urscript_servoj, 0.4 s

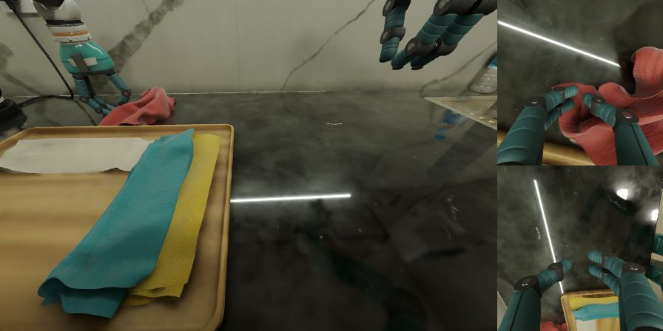R joints 94 64 -75 106 100 -88 -117, 437 -189 1021, 0 0 -100, -100 2 0, 24, tips 0 -21 146, 12 20 146, -12 20 146. L joints 82 43 -82 35 -82 74 -64, 627 358 867, 7 1 -100, 32 -95 1, 8, tips 0 12 145, 12 -11 147, -12 -15 146. Torso joints 488. Base. Head 0 42. Camera 191 0 1053, 74 0 -67, 0 -100 0
servoj([1.6339, 1.1195, -1.3074, 1.8508, 1.7462, -1.5409, -2.0461]) # right
rq_move(206) # right
set_thumb([0.000, -0.021, 0.146]) # right
set_index([0.012, 0.020, 0.146]) # right
set_middle([-0.012, 0.020, 0.146]) # right
servoj([1.4258, 0.7574, -1.4354, 0.6038, -1.4371, 1.2907, -1.1210]) # left
rq_move(238) # left
set_thumb([0.000, 0.012, 0.145]) # left
set_index([0.012, -0.011, 0.147]) # left
set_middle([-0.012, -0.015, 0.146]) # left
set_torso([0.488])
set_base([0.000, 0.000, 0.0000])
set_head([-0.0005, 0.7342])

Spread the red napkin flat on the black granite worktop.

servoj([1.6357, 1.1190, -1.3065, 1.8495, 1.7464, -1.5422, -2.0463]) # right
set_thumb([0.000, -0.022, 0.146]) # right
servoj([1.4269, 0.7432, -1.4340, 0.5926, -1.4357, 1.2874, -1.1208]) # left
rq_move(254) # left
set_thumb([0.000, 0.005, 0.145]) # left
set_index([0.012, -0.003, 0.147]) # left
set_middle([-0.012, -0.009, 0.147]) # left
set_base([0.000, 0.000, -0.0003])
